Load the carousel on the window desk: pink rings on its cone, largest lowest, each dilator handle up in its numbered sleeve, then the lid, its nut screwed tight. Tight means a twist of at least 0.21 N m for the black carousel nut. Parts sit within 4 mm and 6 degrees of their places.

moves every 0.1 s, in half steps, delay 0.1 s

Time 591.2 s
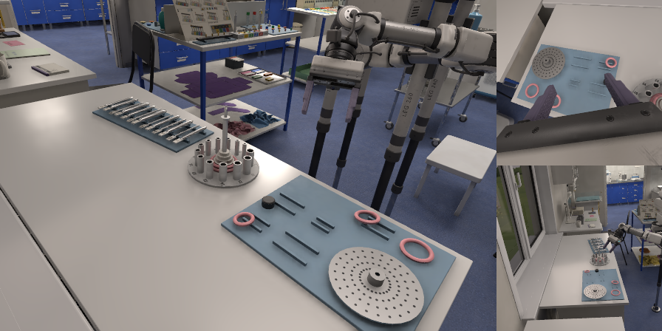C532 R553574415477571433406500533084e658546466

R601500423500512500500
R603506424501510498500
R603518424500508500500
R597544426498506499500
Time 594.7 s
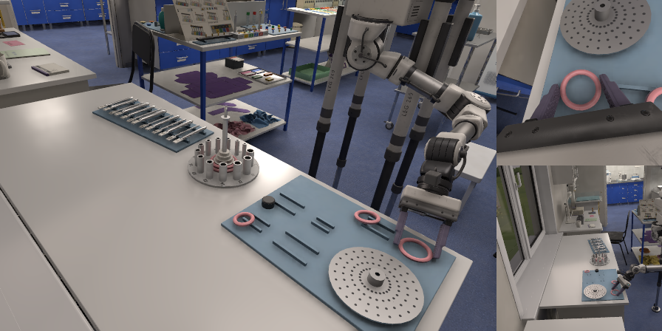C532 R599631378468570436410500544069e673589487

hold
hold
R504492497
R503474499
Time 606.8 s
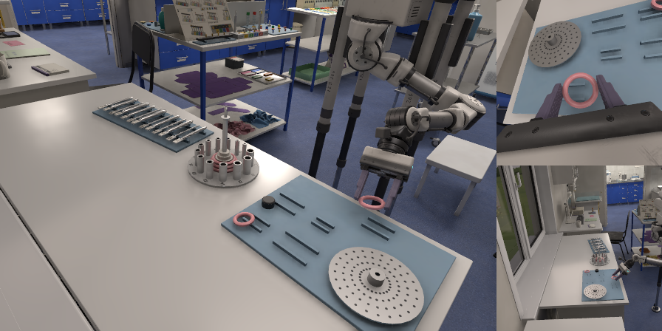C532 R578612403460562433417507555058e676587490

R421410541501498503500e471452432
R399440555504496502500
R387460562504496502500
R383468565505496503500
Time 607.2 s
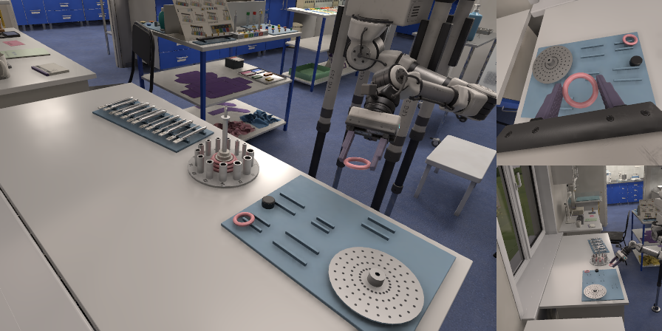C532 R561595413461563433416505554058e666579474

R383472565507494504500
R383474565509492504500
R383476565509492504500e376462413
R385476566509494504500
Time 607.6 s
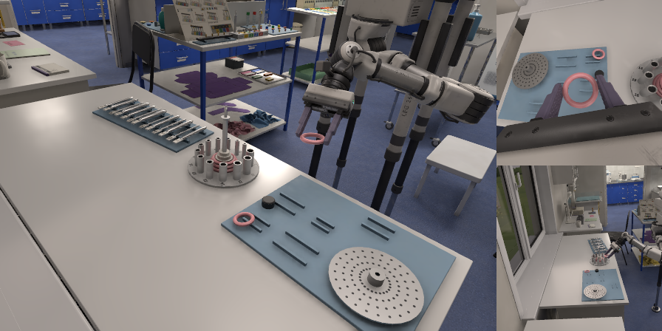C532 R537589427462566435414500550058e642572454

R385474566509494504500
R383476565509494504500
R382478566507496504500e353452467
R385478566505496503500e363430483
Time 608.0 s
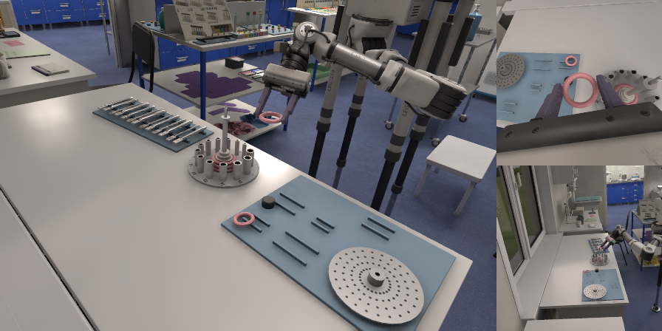C532 R513584441464570438411495546058e611564444

R396484560e377438497
R412492550e403442506
R444502532501500503500e443458507
R474508516
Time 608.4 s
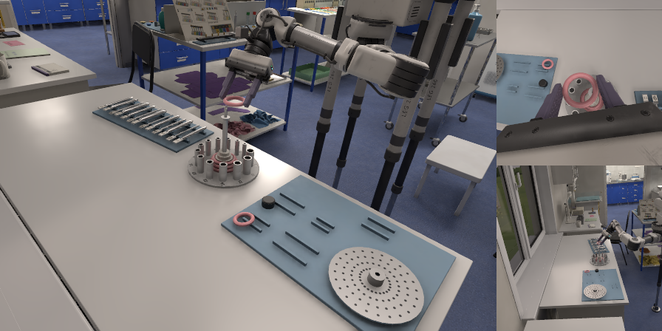C532 R492582453464570439411494544058e590551445

R494510504
hold
R500502500
hold
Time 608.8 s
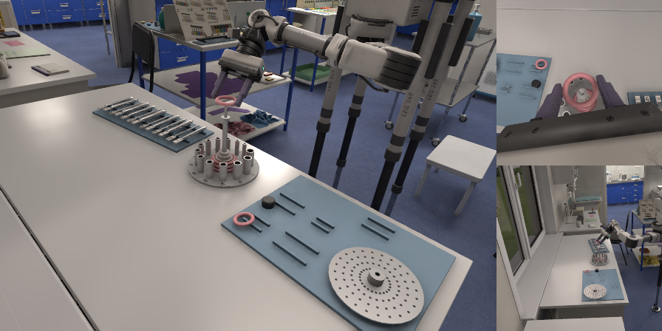C532 R491583454464570439411493544058e590552445

hold
R500510500
R498522499
R499552497
R499582497
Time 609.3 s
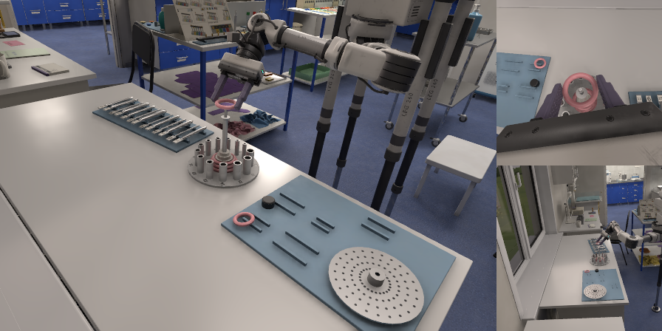C532 R490589454464571439411493544058e590554444

R499606497
R498614499
R500612500
R500600500
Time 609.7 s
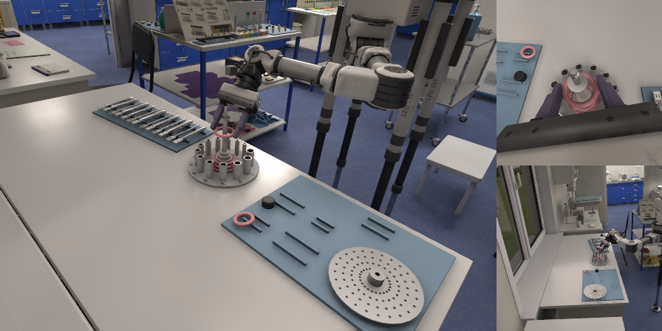C532 R490612453464570439411493544058e590566444

R500576500
R500550500
R502528501
R500514500
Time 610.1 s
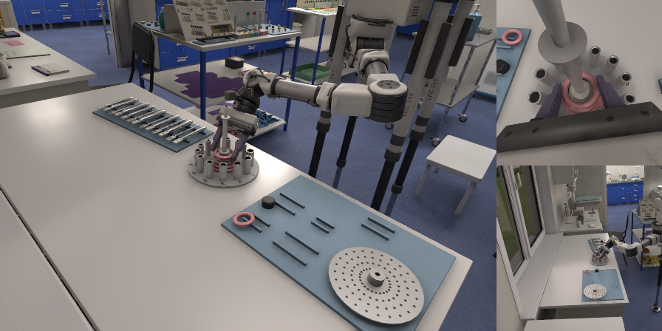C532 R490623453464570439411493544059e590572445

R500508500
hold
hold
R500508500503500499515
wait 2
R500506500502500501500
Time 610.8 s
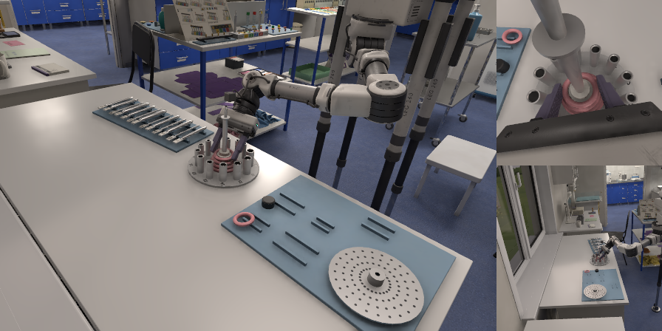C532 R490624453464570438411494544058e589572445

hold
R500506500
hold
hold
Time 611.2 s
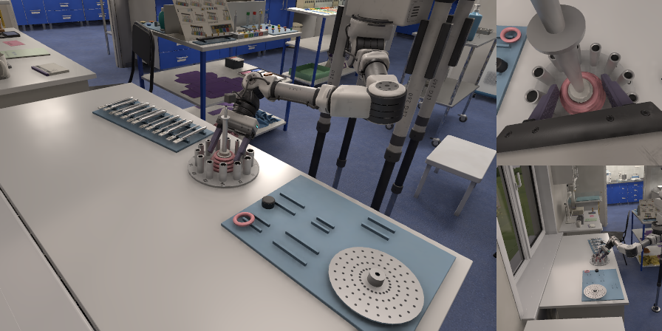C532 R490624454464570439411493544073e589573445

hold
R504492506
R508482515
R515460528
R521440535e499468497
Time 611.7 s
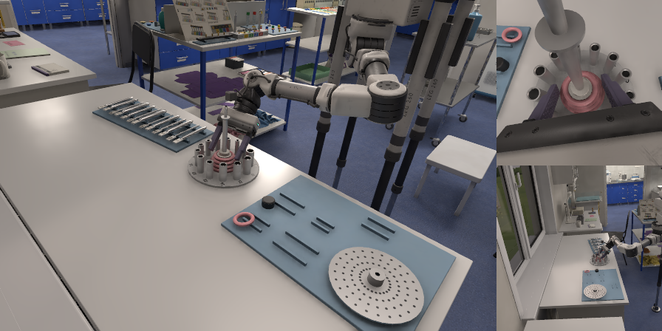C532 R492622456464571439411493544073e590571444

R515416528e496456498
R508402515e499452497
R503390504
R503386495501504498500e513420502
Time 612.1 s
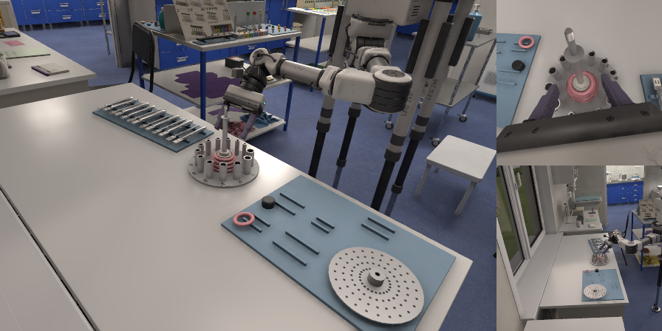C532 R495604461464570439411493544073e590561444

R504390473501514498500e546412503
R506404447502528496500e578448501
R512436412505548494500e609508501
R516466387504562491500e622546502
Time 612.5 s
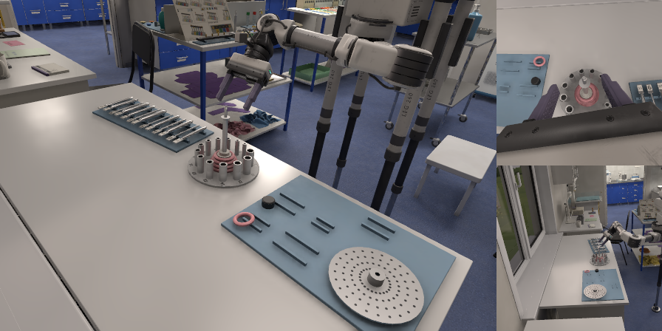C532 R495582453457572446418494557073e604551444

R519486377504568493500e607550509
R519498380502570492500
R519512380500570491500
R519528380500570491500
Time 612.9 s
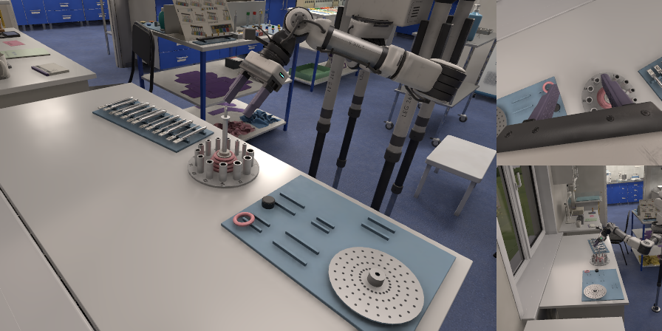C532 R499579428441576473454496589073e621560446

R519552385499568493500
R518576393496564494500
R516602410496554494500
R512620430497540496500
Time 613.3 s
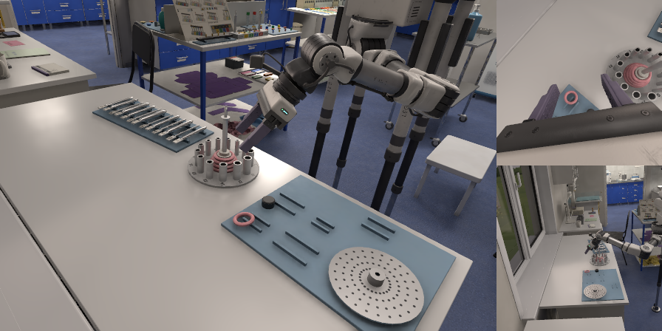C532 R502592404439579501499499600073e614570445

R507630459497524496500
R504626482
R502594496496502498500
R500552500
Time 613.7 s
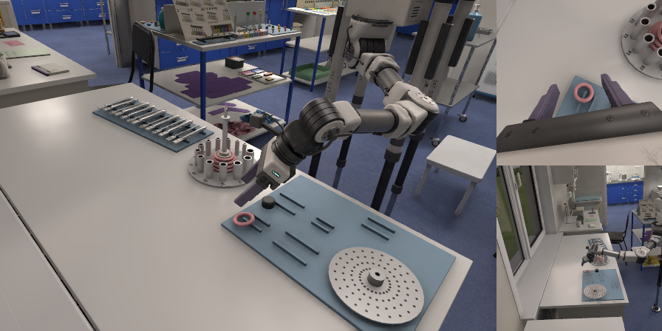C532 R504618396441580509514499599073e610582446

R500520500
R500506500500500500500
hold
R500500500
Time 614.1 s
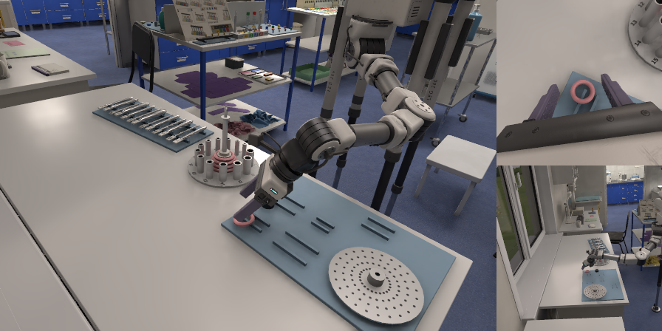C532 R504622396441580508514500599073e610583446

R500500500500500500484
R500502500498500499500
R503506499494498499500
R503516499489494499500e515514505
R505528498487492498500e519518507
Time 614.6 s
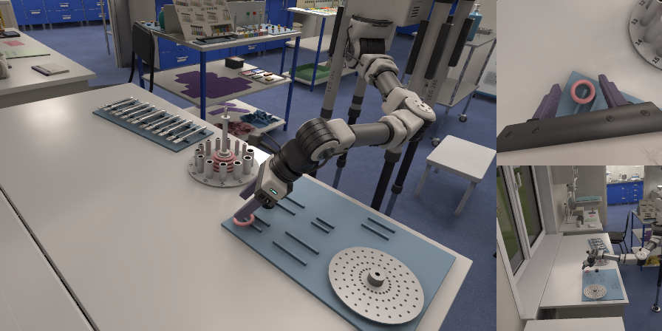C532 R504623396442581506513503599057e611584447

R503534499490494497500e513516506
R503536499e505520507
R501528498498500499500e502514505
R501518498
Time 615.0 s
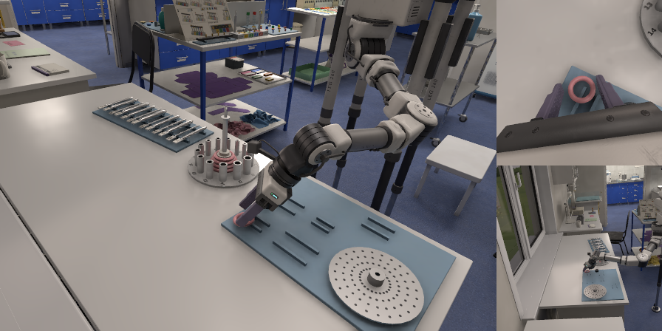C532 R505630396442582499510508599057e613588448

hold
hold
R500504500500500500488
hold
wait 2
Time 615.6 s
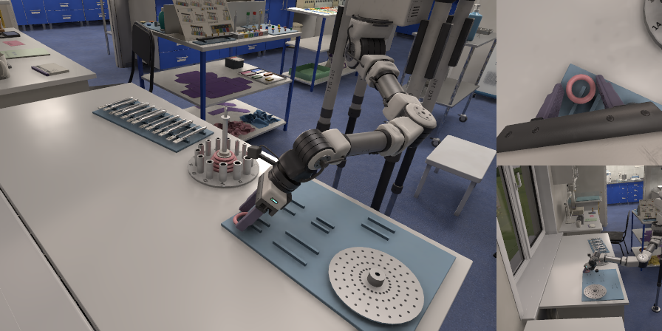C532 R505631396442581499510508599057e613588448

hold
hold
hold
R501502498498498499496
hold
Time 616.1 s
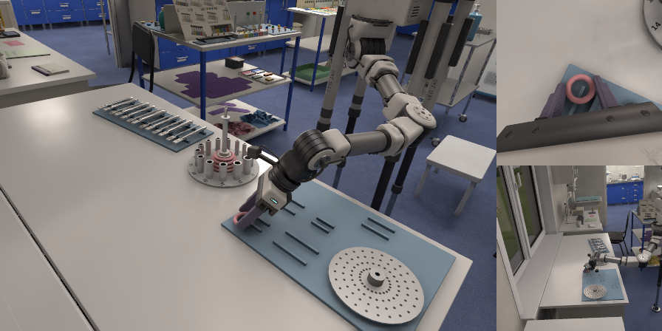C532 R505631396442582499510508599049e613588448

hold
R498490499
R498470499
R499430502
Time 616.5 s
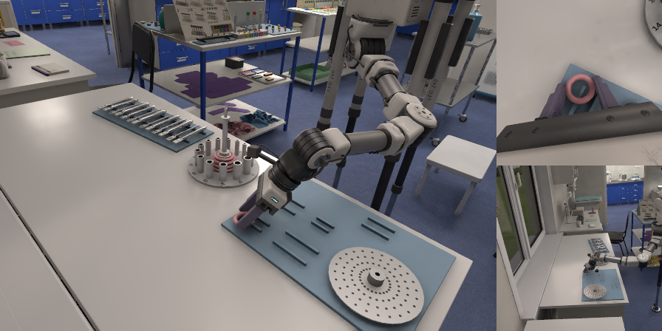C532 R504628396443582498509509599049e613587447

R500396504
R497374514
R491374531501502503500
R482394563503502504500
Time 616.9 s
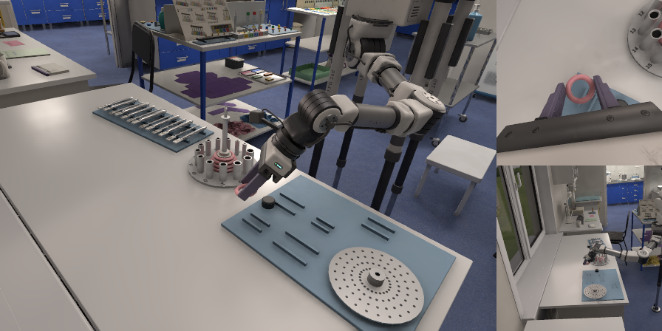C532 R504604399442581498510509599049e614575445

R476422589504500506500
R470446606506500510500
R469458612508502511500
R470462615508502511500
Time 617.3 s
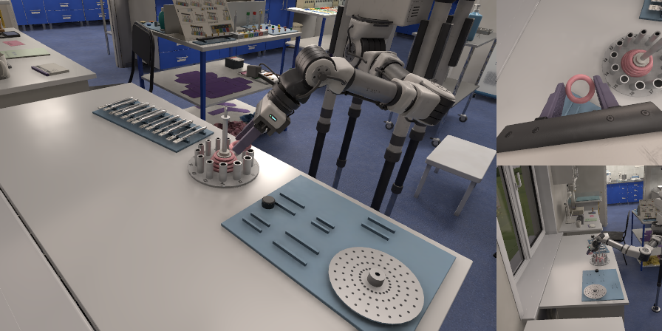C532 R498591420437578501509506599049e618571445

R469464616507502513500e504510502
R469466616507502513500
R469470612508500511500
R474478597505500507500
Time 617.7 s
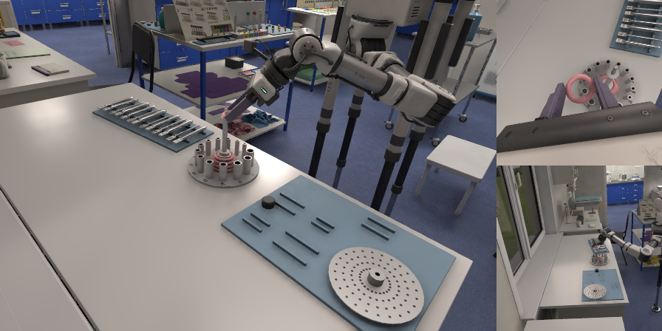C532 R492584444431573505509501600049e618572445

R480488577
R487500545503502504500
R493506519
R497508505
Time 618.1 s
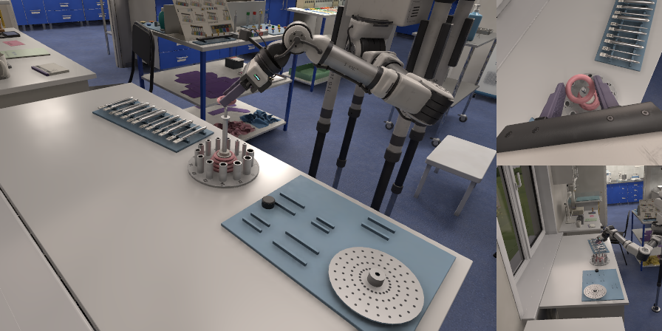C532 R490583455430571507510500599049e616572445

hold
hold
hold
R500508500
R500522500
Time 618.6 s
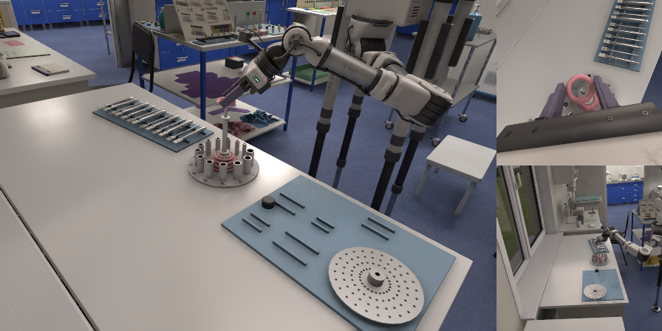C532 R489584456430571507510500599049e616572445

R500550500
R500578500
R500602500
R501612498
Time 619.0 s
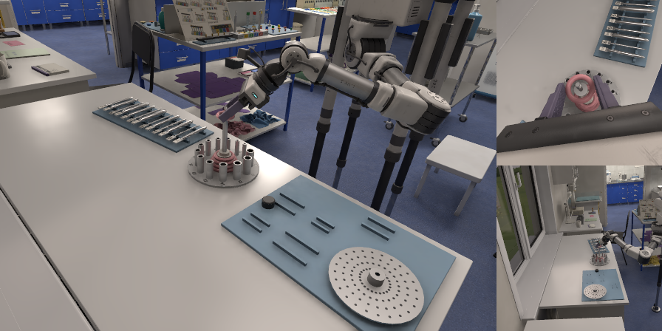C532 R489599456430571507510500599049e618581447

R500608500
R501596498
R500572500
R500550500
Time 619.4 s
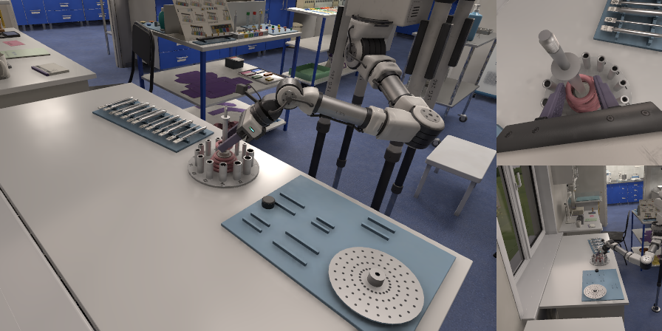C532 R489619456429570508510500599049e620592450

R501526498
R501514498
R501512498499498497500
hold
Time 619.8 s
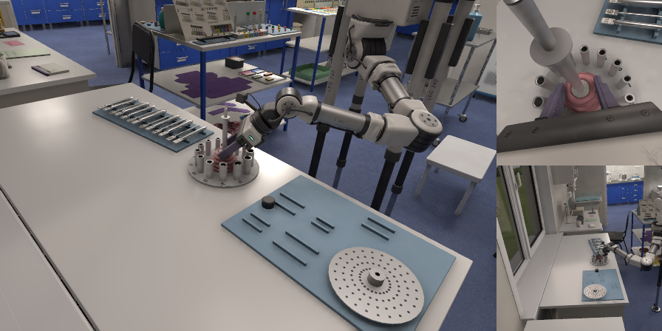C532 R489621456428569507510500599049e621593451

hold
R501512498500500496514
hold
hold
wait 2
